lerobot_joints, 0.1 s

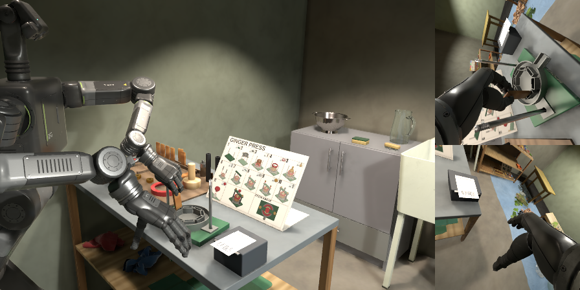R joints 69 89 -79 122 -126 56 -125, 401 -404 990, 0 0 -100, 99 -17 0, 96, tips 15 -12 123, 21 106 124, 4 106 125, -13 107 122, -28 104 102. L joints 92 22 -120 118 24 -69 62, 441 43 928, 40 35 -85, -67 74 -1, 3, tips 15 -37 124, 23 -55 125, 7 -54 125, -10 -43 56, -22 -42 51. Torso joints 360. Base. Camera 435 -1117 1434, 13 95 -28, 99 -13 1
{"right_j1.pos": 68.7, "right_j2.pos": 88.9, "right_j3.pos": -79.2, "right_j4.pos": 122.5, "right_j5.pos": -126.1, "right_j6.pos": 56.4, "right_j7.pos": -124.9, "right_grip.pos": 100, "right_thumb_x.pos": 15.0, "right_thumb_y.pos": -12.0, "right_thumb_z.pos": 123.1, "right_index_x.pos": 21.1, "right_index_y.pos": 105.6, "right_index_z.pos": 124.2, "right_middle_x.pos": 4.0, "right_middle_y.pos": 106.3, "right_middle_z.pos": 125.3, "right_ring_x.pos": -12.5, "right_ring_y.pos": 106.7, "right_ring_z.pos": 121.6, "right_little_x.pos": -28.1, "right_little_y.pos": 104.4, "right_little_z.pos": 102.2, "left_j1.pos": 92.0, "left_j2.pos": 22.4, "left_j3.pos": -120.3, "left_j4.pos": 118.0, "left_j5.pos": 24.0, "left_j6.pos": -69.0, "left_j7.pos": 62.1, "left_grip.pos": 3, "left_thumb_x.pos": 15.3, "left_thumb_y.pos": -36.6, "left_thumb_z.pos": 124.4, "left_index_x.pos": 23.4, "left_index_y.pos": -55.3, "left_index_z.pos": 125.1, "left_middle_x.pos": 6.7, "left_middle_y.pos": -54.2, "left_middle_z.pos": 125.2, "left_ring_x.pos": -10.2, "left_ring_y.pos": -42.9, "left_ring_z.pos": 56.3, "left_little_x.pos": -21.7, "left_little_y.pos": -41.5, "left_little_z.pos": 51.4, "t1.pos": 360.1, "forward.pos": 0.0, "left.pos": 0.0, "turn_left.pos": 0.0}

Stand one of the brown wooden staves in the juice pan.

{"right_j1.pos": 68.7, "right_j2.pos": 89.0, "right_j3.pos": -79.2, "right_j4.pos": 122.5, "right_j5.pos": -126.0, "right_j6.pos": 56.4, "right_j7.pos": -124.9, "right_grip.pos": 100, "right_thumb_x.pos": 14.9, "right_thumb_y.pos": -12.0, "right_thumb_z.pos": 123.1, "right_index_x.pos": 21.1, "right_index_y.pos": 105.6, "right_index_z.pos": 124.3, "right_middle_x.pos": 3.9, "right_middle_y.pos": 106.3, "right_middle_z.pos": 125.3, "right_ring_x.pos": -12.6, "right_ring_y.pos": 106.7, "right_ring_z.pos": 121.6, "right_little_x.pos": -28.2, "right_little_y.pos": 104.3, "right_little_z.pos": 102.2, "left_j1.pos": 91.7, "left_j2.pos": 22.2, "left_j3.pos": -120.5, "left_j4.pos": 117.5, "left_j5.pos": 23.9, "left_j6.pos": -68.8, "left_j7.pos": 61.8, "left_grip.pos": 0, "left_thumb_x.pos": 16.8, "left_thumb_y.pos": -57.3, "left_thumb_z.pos": 116.3, "left_index_x.pos": 21.6, "left_index_y.pos": -45.8, "left_index_z.pos": 121.4, "left_middle_x.pos": 5.4, "left_middle_y.pos": -42.5, "left_middle_z.pos": 118.6, "left_ring_x.pos": -10.6, "left_ring_y.pos": -42.5, "left_ring_z.pos": 55.8, "left_little_x.pos": -21.1, "left_little_y.pos": -41.0, "left_little_z.pos": 51.7, "t1.pos": 360.0, "forward.pos": 0.0, "left.pos": -0.1, "turn_left.pos": 0.0}
